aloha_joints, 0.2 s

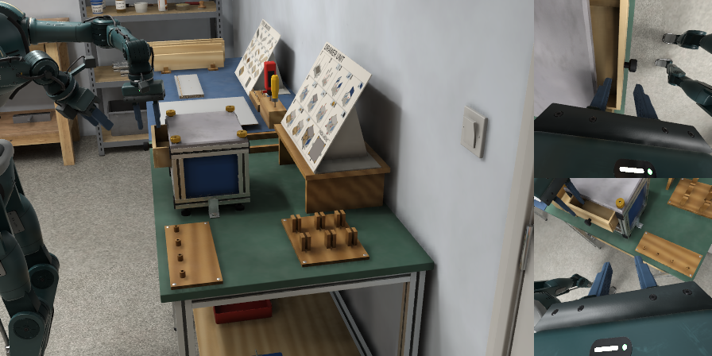R joints 66 109 -63 135 109 -49 -16, 353 -322 1151, 49 41 -77, 64 -77 0, 41. L joints 86 4 -89 80 82 -89 -23, 464 -56 1049, 7 0 -100, -98 16 -7, 40. Torso joints 503. Base. Camera 476 -1816 1641, 17 90 -41, 98 -19 -2
[1.508, 0.067, -1.560, 1.401, 1.439, -1.554, -0.401, 0.36, 1.155, 1.908, -1.103, 2.357, 1.900, -0.850, -0.287, 0.37, 0.503, 0.000, 0.000, 0.000]

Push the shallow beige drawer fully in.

[1.570, 0.070, -1.607, 1.554, 1.367, -1.529, -0.560, 0.36, 1.153, 1.908, -1.106, 2.358, 1.896, -0.846, -0.287, 0.37, 0.504, 0.000, 0.000, 0.000]
